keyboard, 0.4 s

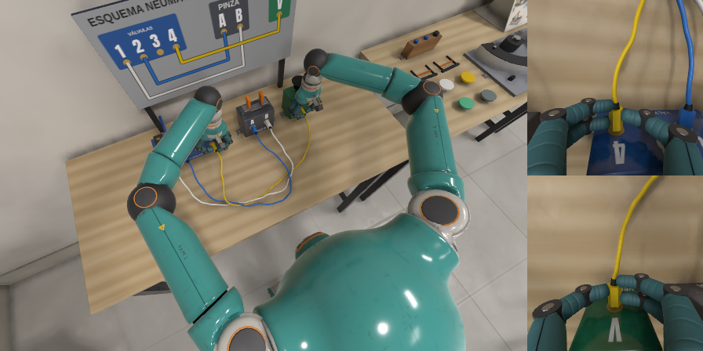R 146 724 586, -1 100 3, -90 0 -45, 9, tips 0 -15 130, 12 9 132, -12 13 130. L -170 723 432, -10 99 -5, -89 -11 -43, 9, tips 0 15 130, 12 -9 132, -12 -13 130. Base. Camera 768, 0 91 42, 100 0 0

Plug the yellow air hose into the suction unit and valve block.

R> d2 f1 s6 x9 L> d4 f1 s5 x9
